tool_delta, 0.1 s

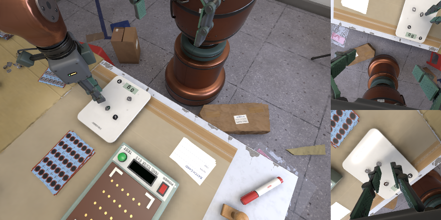R -219 413 249, 1 100 1, -42 -1 91, 28. L 3 231 298, 0 100 0, -82 0 57, 138. Camera 1247, -2 91 42, 100 2 0

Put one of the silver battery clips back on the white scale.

R500478522501501510500 L500500500
